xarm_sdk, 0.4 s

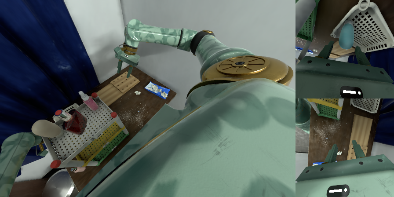R 472 -272 317, 11 43 -90, 89 35 28, 47. L 554 133 108, 24 -52 -82, 91 42 -1, 68. Base. Head -47 57. Camera 86 -52 704, 37 -40 -84, -74 -68 0
right.set_servo_cartesian([471.7, -272.3, 317.5, 162.8, -20.0, 117.7])
right.set_gripper_position(362)
left.set_servo_cartesian([554.1, 133.1, 108.4, -179.5, 35.0, 115.1])
left.set_gripper_position(528)
base.move(0.0, 0.0, 0.0)
head.move(-47.4, 56.7)

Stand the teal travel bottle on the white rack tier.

right.set_servo_cartesian([471.8, -272.2, 317.6, 162.8, -20.0, 117.7])
left.set_servo_cartesian([555.0, 133.7, 70.4, -179.7, 35.0, 115.5])
